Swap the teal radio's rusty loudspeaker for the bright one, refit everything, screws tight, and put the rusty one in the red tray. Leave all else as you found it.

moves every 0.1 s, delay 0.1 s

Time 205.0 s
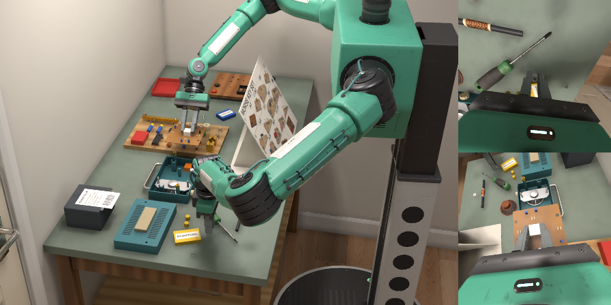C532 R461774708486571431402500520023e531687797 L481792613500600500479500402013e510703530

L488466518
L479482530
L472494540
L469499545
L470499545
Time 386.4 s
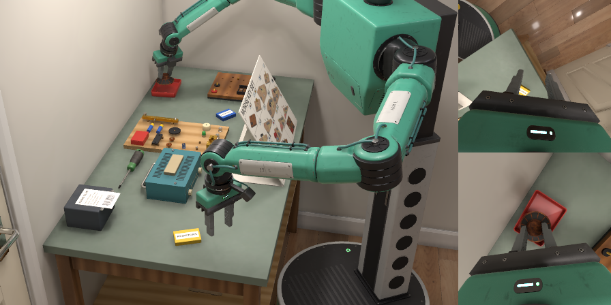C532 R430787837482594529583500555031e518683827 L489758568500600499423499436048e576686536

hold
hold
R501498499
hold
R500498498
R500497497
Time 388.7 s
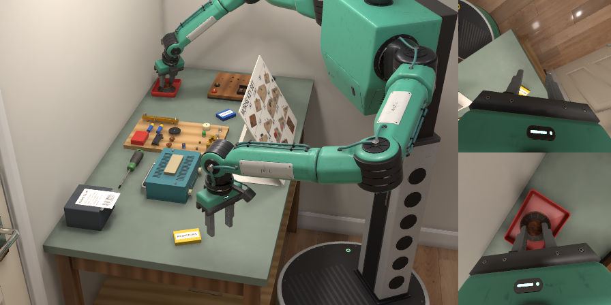C532 R431798840481594529583500555031e514688824 L490758568500600499423499436048e576686536

R502499500
R501498500
R501496499
R503490497
R505483495
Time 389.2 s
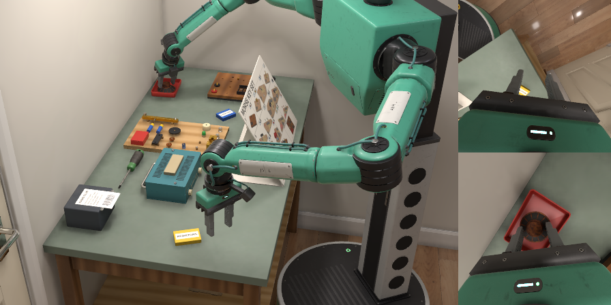C532 R431798840481594529583500555048e515687824 L490758568500600499423500436048e576686536

R507472492e510485509
R509463488
R513459484
R516458481
R518460481
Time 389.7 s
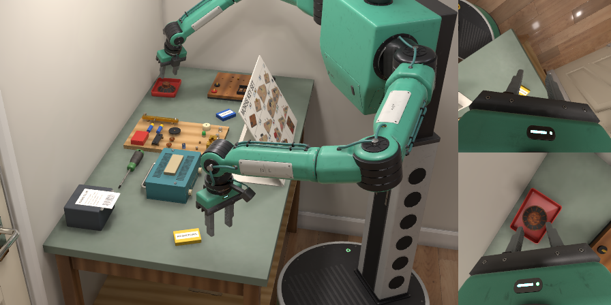C532 R435781834480594529583500555048e526680833 L490758568500600499423500436048e576685536

R517464482
R514473486
R509482490
R505491495
R502496498
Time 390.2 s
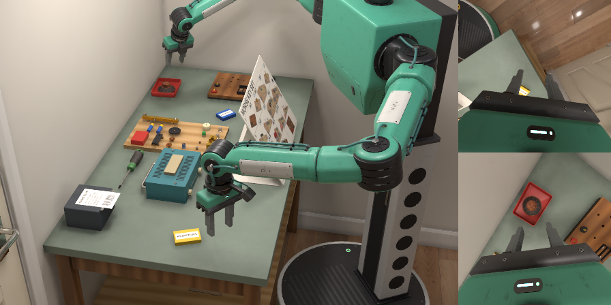C532 R442766827480594529583500555048e535678837 L490758568500600499423499436048e576685536

hold
hold
hold
hold
R502499500
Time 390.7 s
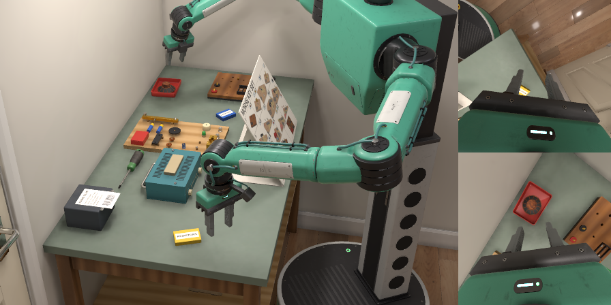C532 R442766827481594529583500555048e535678837 L490758568500600499423499436048e576685536

hold
hold
hold
hold
hold
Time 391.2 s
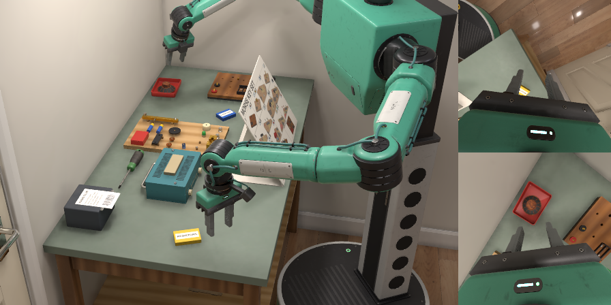C532 R442766827481594529583500555048e535678837 L490758568500600499423499436048e576685536

done
